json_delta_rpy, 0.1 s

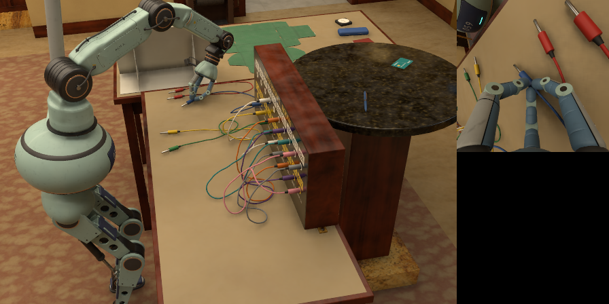R 401 241 20, -53 -34 -78, 65 42 -63, 6, tips 0 -16 146, 9 1 145, -8 1 145. Base. Camera 234 -1628 1085, 12 80 -58, 98 -18 -4

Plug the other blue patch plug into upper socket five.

{"arm": {"position": {"x": 0.4, "y": -7.6, "z": 17.4}, "rotation": {"roll": 0.0, "pitch": -0.6, "yaw": -3.3}, "grip": 0.00}}
